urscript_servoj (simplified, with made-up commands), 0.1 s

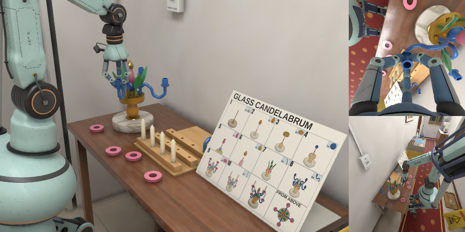R joints 1 -17 127 2 57 13, 286 1 241, 3 3 -100, 97 -26 3, 18, tips 0 -16 146, 14 8 146, -16 9 146. Torso joints 175. Base. Camera -538 -1146 669, 65 66 -38, 71 -70 -1
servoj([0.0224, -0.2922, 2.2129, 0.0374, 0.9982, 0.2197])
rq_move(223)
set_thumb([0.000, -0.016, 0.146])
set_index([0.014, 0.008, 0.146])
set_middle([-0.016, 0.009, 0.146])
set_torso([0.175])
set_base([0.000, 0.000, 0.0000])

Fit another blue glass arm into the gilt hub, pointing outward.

servoj([0.0229, -0.2915, 2.2149, 0.0384, 0.9946, 0.2186])
rq_move(249)
set_thumb([0.000, 0.002, 0.137])
set_index([-0.009, -0.006, 0.130])
set_middle([0.007, -0.004, 0.132])
set_base([0.000, 0.000, -0.0002])
